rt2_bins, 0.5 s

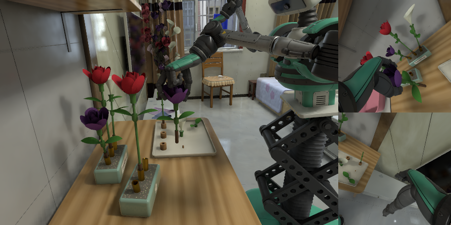R 402 -279 415, 0 0 -100, 100 0 0, 96, tips 15 -12 123, 21 106 124, 4 106 125, -13 107 122, -28 104 102. L 517 343 286, 9 23 -97, -95 -28 -16, 54, tips 15 -14 124, 27 -90 128, 6 -76 125, -10 -41 58, -22 -41 53. Base. Camera 403 986 472, 19 -92 -34, -98 -18 -4

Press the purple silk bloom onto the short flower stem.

0 128 128 128 128 128 128 0 128 128 128 128 128 128 128 128 128 128 128 128 128 128 128 109 220 140 115 120 82 150 128 128 128 128 128 128 128 128 128 128 128 128 128 128 128 128 128 128
